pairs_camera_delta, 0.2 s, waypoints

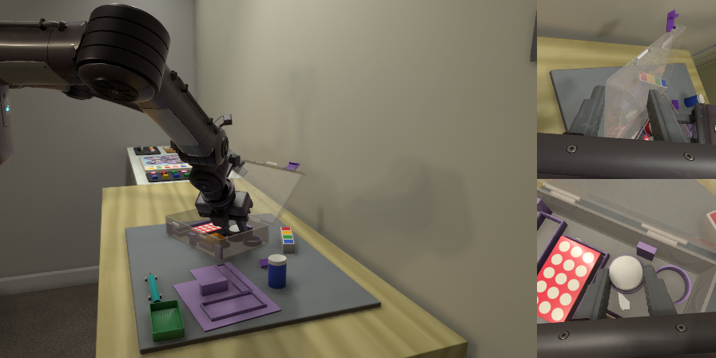R -78 115 989, 18 63 76, 96 7 -28, 32. L -75 -33 1156, 72 59 -38, -12 -43 -89, 42. Base. Camera 375, 1 -97 -22

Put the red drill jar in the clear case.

R: position x=+0 y=+0 z=+1 rotation rx=+0.0 ry=-0.2 rz=+0.0 grip=+5 | L: position x=+0 y=+0 z=+0 grip=-1 | base forward=+0 left=+0 turn_left=+0.0
